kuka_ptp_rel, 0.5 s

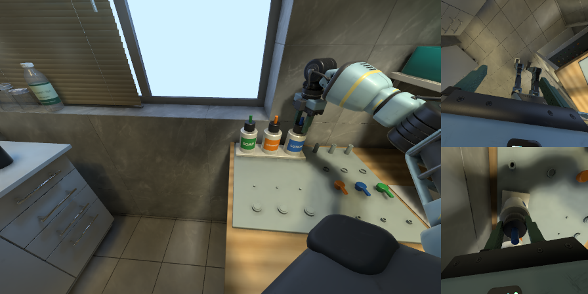R joints 129 72 -85 67 -93 103 -77, 498 -621 150, 0 0 -100, -95 32 0, 44. L joints 15 135 53 113 141 -94 53, 362 235 351, 0 0 -100, 0 -100 0, 110. Torso joints 341. Base. Head -33 36. Camera 208 -48 457, 68 -44 -59, -54 -84 0

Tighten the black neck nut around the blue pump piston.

R: PTP_REL {A1 -1.69, A2 -0.05, A3 2.22, A4 -0.29, A5 -0.68, A6 0.47, A7 40.38}
R: GRIP(39.5)
L: PTP_REL {A1 0.05, A2 0.11, A3 0.07, A4 0.03, A5 0.09, A6 0.02, A7 0.10}
